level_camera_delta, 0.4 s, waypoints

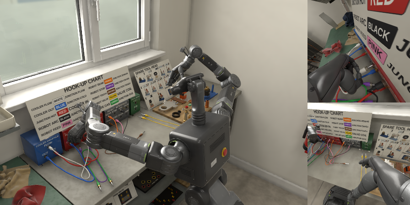R 148 643 1466, -15 79 -60, -70 34 62, 96, tips 15 -12 123, 21 106 124, 4 106 125, -13 107 122, -28 104 102. L -420 899 1196, -13 99 10, 64 0 77, 0, tips 18 -38 106, 19 -53 108, 6 -45 62, -10 -42 56, -22 -42 51. Base. Camera 974, 1 47 88, 100 -2 0

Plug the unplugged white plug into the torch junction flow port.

R500500500t500500500 L495500504500500500501t504475482i506524479m500500500r500500500l501501500 B500500500
